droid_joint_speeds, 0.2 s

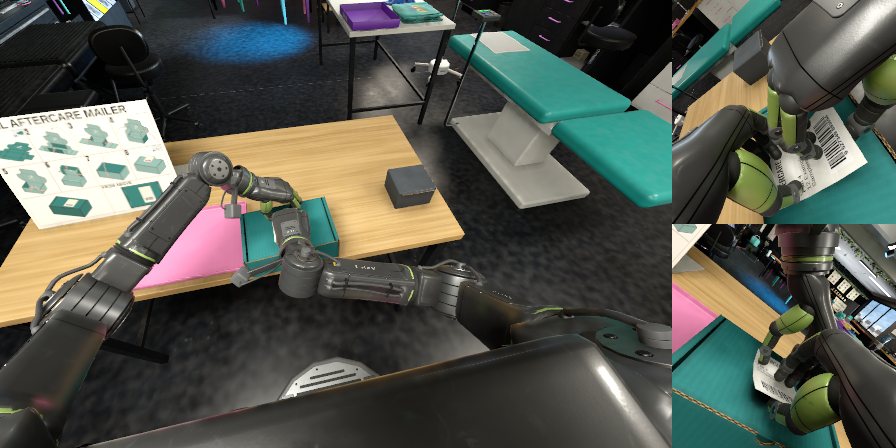R joints 33 13 -71 111 -22 -86 68, 455 38 912, 43 4 -90, 90 7 43, 20, tips 15 29 124, 21 64 125, 4 65 126, -12 65 121, -28 67 110. L joints 50 23 -50 80 75 -71 -42, 515 40 900, 1 -3 -100, -17 98 -4, 33, tips 14 -23 124, 21 -71 125, 4 -71 125, -13 -72 122, -27 -74 109. Torso joints 472. Base. Head -11 54. Camera 92 -14 1431, 57 -11 -81, -20 -98 0

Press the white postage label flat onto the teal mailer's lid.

[-0.08, 0.02, -0.05, 0.13, -0.09, -0.09, 0.01, 0.79, 0.000, 0.000, 0.000, 0.000, 0.000, 0.000, 0.000, 0.000, 0.000, 0.000, 0.000, 0.000, 0.000, 0.000, 0.000, 0.00, 0.00, 0.00, 0.02, 0.00, 0.00, 0.01, 0.64, 0.005, 0.001, 0.001, 0.000, 0.000, 0.000, 0.000, 0.000, 0.000, 0.000, 0.000, 0.000, 0.000, 0.000, 0.000, 0.000, 0.000, 0.000, 0.00, 0.00, 0.00]
